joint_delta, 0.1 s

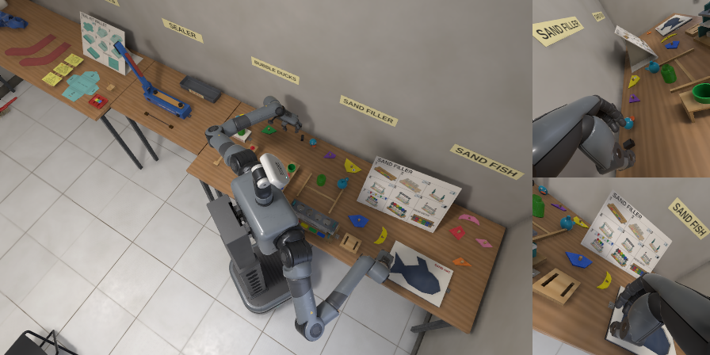R joints -24 52 2 126 52 -56 -3, 429 -356 154, 0 0 -100, 92 39 0, 22, tips 17 27 123, 25 66 125, 6 66 125, -13 40 67. L joints -20 64 13 104 89 -59 -40, 441 485 170, 1 -2 -100, -82 57 -2, 42, tips 17 -18 123, 26 -76 125, 6 -76 125, -13 -40 67. Torso joints 757. Base. Camera -147 -500 1798, 18 43 -89, 88 -46 -5

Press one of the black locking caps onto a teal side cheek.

R483500513513503503497500t500500500i500500500m500500500r500500500 L484499513512502501500501t500500500i500500500m500500500r500500500 B533499472
